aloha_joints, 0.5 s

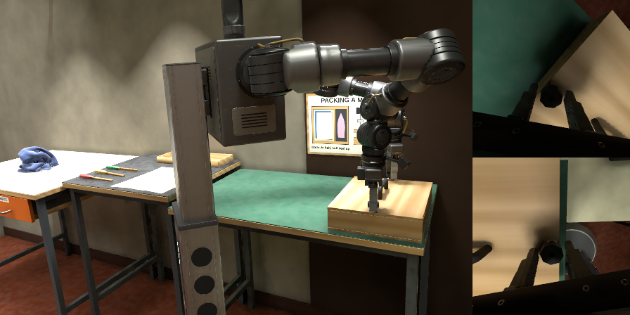R joints 94 18 -127 119 -56 -13 -142, 402 -163 100, 0 0 -100, -53 -85 0, 43. L joints 82 -5 -107 40 -73 7 119, 629 72 100, 0 0 -100, -30 -95 0, 43. Torso joints 826. Base. Camera -230 -1143 535, 22 95 -23, 97 -24 -7
[1.427, -0.080, -1.862, 0.693, -1.278, 0.116, 2.079, 0.40, 1.637, 0.313, -2.215, 2.075, -0.983, -0.229, -2.477, 0.40, 0.826, 0.000, 0.000, 0.000]

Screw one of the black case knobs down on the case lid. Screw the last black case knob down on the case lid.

[1.424, -0.081, -1.856, 0.687, -1.282, 0.113, 2.089, 0.00, 1.635, 0.314, -2.215, 2.074, -0.985, -0.229, -2.495, 0.00, 0.826, 0.000, 0.000, 0.000]
